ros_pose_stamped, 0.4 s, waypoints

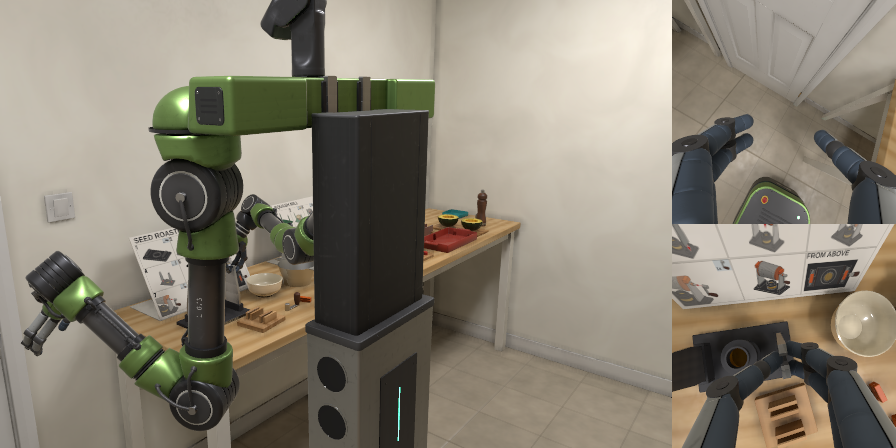R 742 -389 959, 36 -11 -93, -6 -99 10, 2, tips 0 -9 145, 12 9 147, -12 10 146. L 492 322 1051, 56 13 -82, 39 -91 12, 66, tips 0 42 145, 12 -41 147, -12 -41 146. Base. Camera -647 771 1560, 61 -76 -24, -78 -62 0
right_pose: {position: {x: 0.7418, y: -0.3893, z: 0.9589}, orientation: {x: 0.981, y: -0.019, z: 0.185, w: 0.052}}
right_gripper: {position: 0.0016}
right_thumb: {thumb_x: 0.0000, thumb_y: -0.0094, thumb_z: 0.1452}
right_index: {index_x: 0.0115, index_y: 0.0087, index_z: 0.1469}
right_middle: {middle_x: -0.0115, middle_y: 0.0098, middle_z: 0.1461}
left_pose: {position: {x: 0.4922, y: 0.3217, z: 1.0513}, orientation: {x: -0.929, y: -0.211, z: -0.302, w: 0.002}}
left_gripper: {position: 0.0662}
left_thumb: {thumb_x: 0.0000, thumb_y: 0.0421, thumb_z: 0.1454}
left_index: {index_x: 0.0115, index_y: -0.0412, index_z: 0.1467}
left_middle: {middle_x: -0.0115, middle_y: -0.0412, middle_z: 0.1465}
base: {forward: 0.0000, left: 0.0000, turn_left: 0.000}

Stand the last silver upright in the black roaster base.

right_pose: {position: {x: 0.7409, y: -0.3888, z: 0.9480}, orientation: {x: 0.980, y: -0.021, z: 0.188, w: 0.053}}
right_gripper: {position: 0.0033}
right_thumb: {thumb_x: 0.0000, thumb_y: -0.0111, thumb_z: 0.1455}
right_index: {index_x: 0.0115, index_y: 0.0104, index_z: 0.1471}
right_middle: {middle_x: -0.0115, middle_y: 0.0115, middle_z: 0.1461}
left_pose: {position: {x: 0.4920, y: 0.3216, z: 1.0514}, orientation: {x: -0.929, y: -0.211, z: -0.303, w: 0.002}}
left_gripper: {position: 0.0661}
left_thumb: {thumb_x: 0.0000, thumb_y: 0.0417, thumb_z: 0.1453}
left_index: {index_x: 0.0115, index_y: -0.0408, index_z: 0.1467}
left_middle: {middle_x: -0.0115, middle_y: -0.0410, middle_z: 0.1464}
